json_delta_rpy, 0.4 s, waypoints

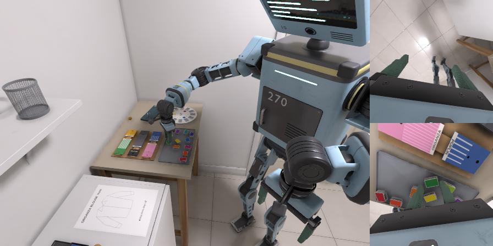R 436 -440 49, 0 0 -100, -9 -100 0, 41. L 471 274 288, 0 0 -100, 0 -100 0, 110. Base. Camera 819 390 786, -42 -70 -57, -85 53 -3

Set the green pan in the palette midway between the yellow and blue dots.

{"right": {"position": {"x": -0.3, "y": 0.1, "z": -24.5}, "rotation": {"roll": -0.1, "pitch": 0.3, "yaw": 0.2}, "grip": 0.30}, "left": {"position": {"x": 0.1, "y": -0.1, "z": -0.1}}, "base": {"forward": -0.1, "left": 0.0, "turn_left": 0.0}}
